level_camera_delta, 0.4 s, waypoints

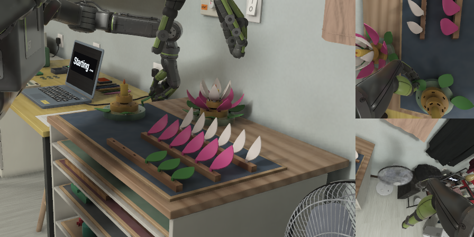R 33 106 712, 0 100 -1, 100 0 8, 96, tips 15 -12 123, 21 106 124, 4 106 125, -13 107 122, -28 104 102. L -67 399 1552, -64 75 18, -71 -67 22, 0, tips 15 -40 124, 23 -53 125, 6 -51 125, -11 -42 56, -22 -42 51. Base. Camera 493, 1 29 96, 100 -4 0

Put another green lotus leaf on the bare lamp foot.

R500500500500500500500 L500507505500502499501t500486495i499507497m499507497r500500500l501500500 B500500500
